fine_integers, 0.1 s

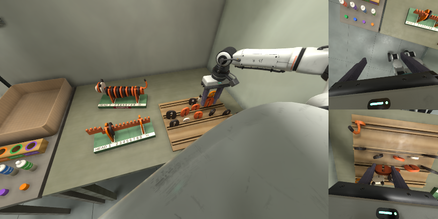R 355 -530 97, 1 0 -100, 43 90 0, 56. L 360 280 343, 0 0 -100, 0 -100 0, 128. Base. Head -38 49. Camera 131 -48 588, 51 -40 -76, -61 -79 0
35527,-53029,9690,6984,30578,52,5645,35964,27973,34349,31413,8,16,12800,0,0,0,-6609,8607

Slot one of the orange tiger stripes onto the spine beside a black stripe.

36641,-49968,12190,7914,30349,49,4646,35986,27984,34340,31410,7,16,12800,0,-1,-4,-6604,8606
